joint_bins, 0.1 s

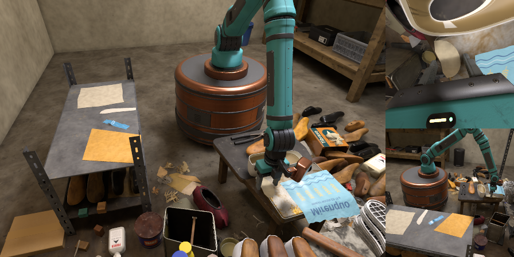R joints 7 48 104 0 28 -9, 826 -97 40, 0 0 -100, -3 100 0, 62. Camera 1382 -528 777, -78 19 -59, 24 97 0

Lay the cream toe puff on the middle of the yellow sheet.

128 128 128 128 128 128 137
